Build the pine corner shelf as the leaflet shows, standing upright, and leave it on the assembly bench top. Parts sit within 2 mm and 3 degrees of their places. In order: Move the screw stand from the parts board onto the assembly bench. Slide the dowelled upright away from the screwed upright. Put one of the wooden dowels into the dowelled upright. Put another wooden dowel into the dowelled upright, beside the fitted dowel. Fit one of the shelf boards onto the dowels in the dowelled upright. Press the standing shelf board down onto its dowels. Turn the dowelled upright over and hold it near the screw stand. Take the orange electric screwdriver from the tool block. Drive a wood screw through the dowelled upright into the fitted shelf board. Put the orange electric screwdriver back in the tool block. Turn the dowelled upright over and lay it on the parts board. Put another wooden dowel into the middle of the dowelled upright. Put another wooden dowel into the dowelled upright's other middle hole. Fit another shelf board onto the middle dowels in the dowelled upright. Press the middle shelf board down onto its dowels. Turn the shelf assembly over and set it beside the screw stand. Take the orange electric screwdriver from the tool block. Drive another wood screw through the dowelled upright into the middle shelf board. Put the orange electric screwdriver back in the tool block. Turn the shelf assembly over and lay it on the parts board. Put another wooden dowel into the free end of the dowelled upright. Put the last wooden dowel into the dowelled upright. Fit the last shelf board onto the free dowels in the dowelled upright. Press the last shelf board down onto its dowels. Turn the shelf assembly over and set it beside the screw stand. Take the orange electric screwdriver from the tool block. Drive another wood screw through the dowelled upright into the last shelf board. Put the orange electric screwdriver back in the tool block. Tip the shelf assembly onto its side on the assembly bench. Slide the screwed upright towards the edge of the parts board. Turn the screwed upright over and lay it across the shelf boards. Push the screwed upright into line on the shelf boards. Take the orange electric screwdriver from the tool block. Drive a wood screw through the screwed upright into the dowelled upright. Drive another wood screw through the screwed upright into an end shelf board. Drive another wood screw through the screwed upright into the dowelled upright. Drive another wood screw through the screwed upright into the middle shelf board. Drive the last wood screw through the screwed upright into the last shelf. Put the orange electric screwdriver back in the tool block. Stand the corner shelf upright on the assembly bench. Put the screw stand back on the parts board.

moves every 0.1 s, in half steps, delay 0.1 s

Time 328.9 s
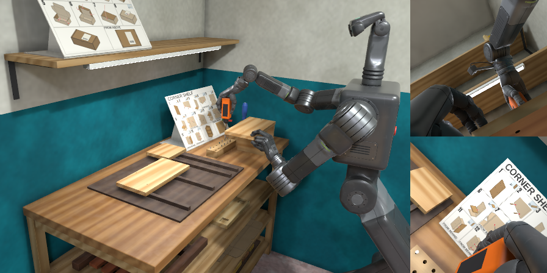C520 R531620675500600500406500535036t515521624i521572625m504573625r488570622l472569609e626601662 L561640633425498566499600501021t514472622i523436624m505435624r490458558l478459554e574641530

hold
hold
hold
hold
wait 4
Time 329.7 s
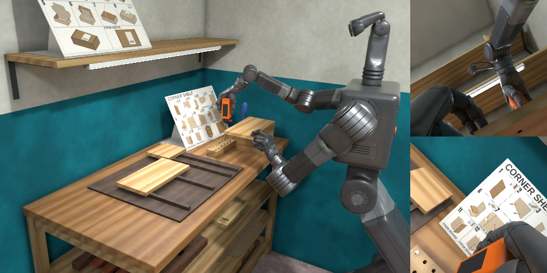C520 R531620675500600499406501534036t515521624i521572625m504573625r488570622l472569609e625601662 L561640633425498566499600501021t514472622i523437624m505435624r490458558l479459554e574641530

hold
hold
hold
hold
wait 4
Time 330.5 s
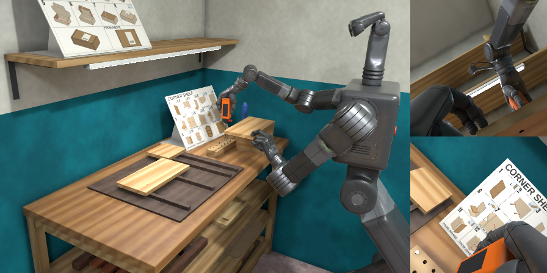C520 R531620675500600500406501534036t515521624i521572625m504573625r488570622l472569609e625601662 L561640633425498566499600501021t514472622i523437624m505435624r490458558l478459554e574641530

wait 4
Li499501500
hold
hold
R499510498503500501500
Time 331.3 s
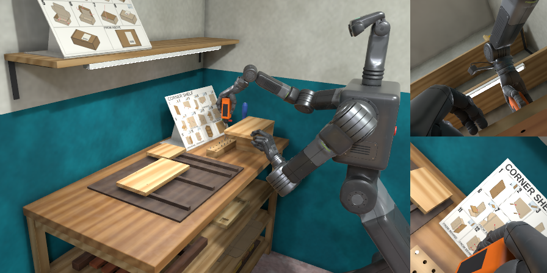C520 R531620675500600500406501534036t515521624i521572625m504573625r488570622l472569609e625601662 L561640633425498566499600501021t514472622i522437624m505435624r490458558l479459554e574641530

R499524498
R499530498503500501500
R500522500 Li501501500
R501512497
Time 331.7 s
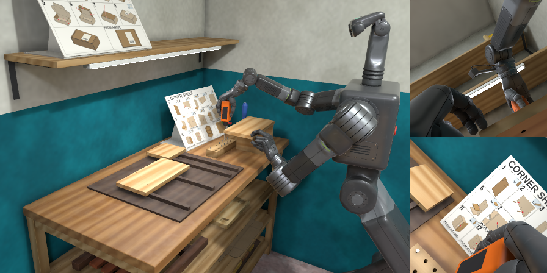C520 R530624675500600501406500534036t515521624i521572625m504573625r488570622l472569609e626603661 L561640633425498566499600501021t514472622i522437624m505435624r490458558l479459554e574641530

R501500497
hold
Lt501501501i500499500m501499500r500501501l500501501
Li500497501m501498501r500501504
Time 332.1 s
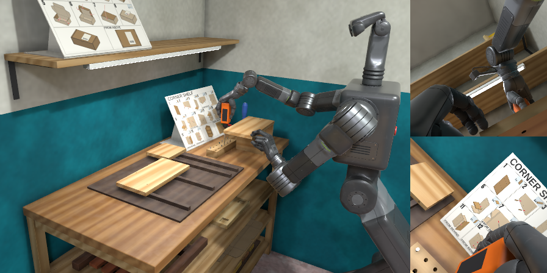C520 R530626675499600501406499534036t515521624i521572625m504573625r488570622l472569609e627604661 L561640633425498566499600501021t514472622i523438624m505435624r490458558l478459554e574641530

R501498497 Lt501502501i501496501r500501505l500500503
R501500497 L501496497t500501501i501496501m501498501l500500503
R501500497 Lr500501503l500500503
R501502497 Lr500500502
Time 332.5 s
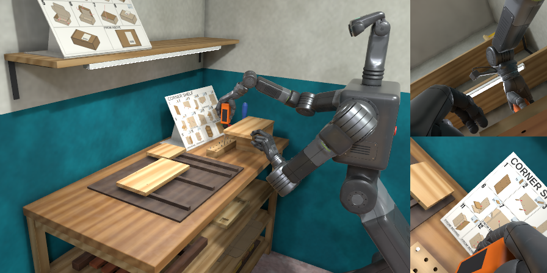C520 R530627676499600501406499534036t515521624i521572625m504573625r488570622l472569609e627604661 L561640633425498566499600501025t515474624i524434625m506433625r490459563l478460556e574641530

Lr500500502l500500502
R501504497
Ll501500501
hold
